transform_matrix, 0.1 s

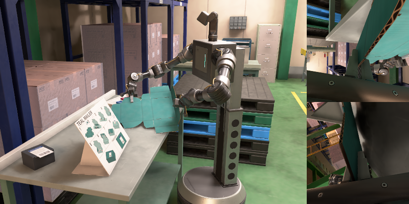R 622 -124 954, 13 93 -35, -14 -33 -93, 3. L 340 106 969, 4 -87 -49, 98 -6 19, 3. Base. Camera 915 1908 1589, -21 -93 -30, -97 22 -1
right matrix: 0.981 -0.144 0.129 0.622 -0.170 -0.328 0.929 -0.124 -0.092 -0.934 -0.346 0.954; gripper: 0.003
left matrix: 0.201 0.979 0.040 0.340 0.484 -0.064 -0.873 0.106 -0.852 0.194 -0.486 0.969; gripper: 0.003
base: 0.000 0.000 0.000

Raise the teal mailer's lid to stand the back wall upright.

right matrix: 0.989 -0.079 0.125 0.623 -0.144 -0.321 0.936 -0.122 -0.034 -0.944 -0.329 0.958; gripper: 0.000
left matrix: 0.173 0.985 0.013 0.342 0.492 -0.074 -0.867 0.105 -0.853 0.157 -0.497 0.967; gripper: 0.000
